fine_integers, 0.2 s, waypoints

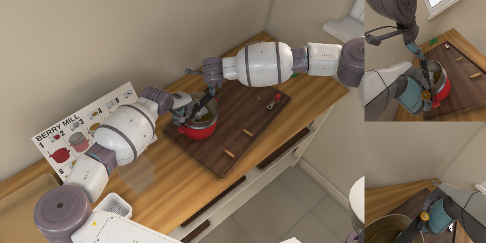R 826 -3 180, 0 -1 -100, 76 -65 0, 27, tips 21 33 154, 34 81 154, 9 81 155. L 724 182 178, 0 0 -100, -64 77 0, 27, tips 21 -33 153, 34 -80 155, 9 -81 155. Base. Camera 65 381 1146, 54 -17 -82, -32 -95 -2
82605,-303,17993,28455,13123,-92,2699,2109,3340,15371,3369,8080,15446,872,8077,15487,72368,18208,17798,10714,-29528,-57,2729,2142,-3292,15332,3369,-8000,15479,887,-8122,15456,0,0,0

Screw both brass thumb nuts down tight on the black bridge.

82632,-317,17961,26568,16761,-20,3288,2113,3001,15371,3365,8237,15442,882,8406,15492,72376,18255,17773,14432,-27924,-37,3119,2145,-3147,15331,3370,-8249,15481,887,-8342,15455,10,-8,0
